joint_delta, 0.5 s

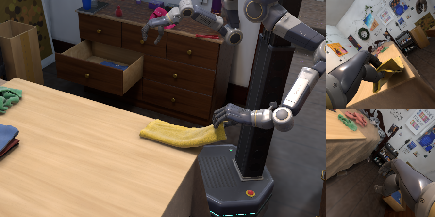R joints -26 -10 19 125 -16 -68 23, 434 -223 187, 25 -7 -97, 93 -26 26, 39, tips 15 20 124, 22 74 126, 4 74 125, -13 75 122, -28 77 109. L joints -46 -67 58 78 -24 68 59, 252 436 135, 52 -31 -79, -68 40 -61, 4, tips 15 -38 124, 20 -55 125, 4 -57 125, -13 -51 122, -27 -53 109. Torso joints 644. Base. Camera 661 1556 943, -15 -83 -54, -99 14 5

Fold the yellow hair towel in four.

R500501500501500498499499t500500500i500500500m500500500r500500500l501500500 L573501644614284520719496t502485494i500508497m499504499r500499500l500500500 T499 B500500500
